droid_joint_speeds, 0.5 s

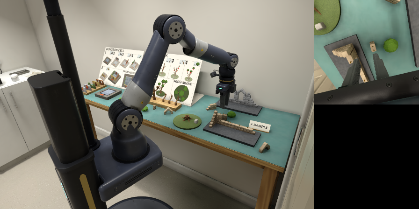R joints 13 40 75 0 65 -113, 551 -111 102, 0 0 -100, 98 18 0, 30. Torso joints 461. Base. Camera -256 -647 598, 53 72 -46, 78 -62 -7

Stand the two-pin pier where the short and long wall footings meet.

[-0.03, 0.20, -0.06, 0.00, -0.14, 0.07, 0.73, 0.000, 0.000, 0.000, 0.000]
